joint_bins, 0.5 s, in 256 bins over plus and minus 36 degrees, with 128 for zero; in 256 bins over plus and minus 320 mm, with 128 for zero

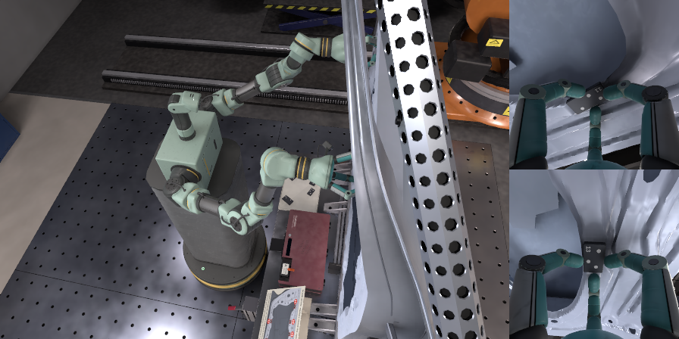R joints 110 23 -30 64 55 -89 69, 697 -303 1671, 100 -3 -1, 0 -46 89, 29, tips 0 -25 133, 20 12 134, -15 9 130. L joints 118 12 -44 57 51 -88 -35, 701 174 1701, 100 6 0, -6 100 0, 31, tips 0 23 131, 22 -10 132, -21 -10 132. Torso joints 455. Base. Camera 595 -845 2492, -19 53 -83, 97 22 -9

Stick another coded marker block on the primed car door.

124 140 133 174 153 81 161 85 128 126 128 131 129 128 124 131 129 128 128 128 129 128 127 128 28 128 128 128 128 128 128 128 128 128 128 128 128 128
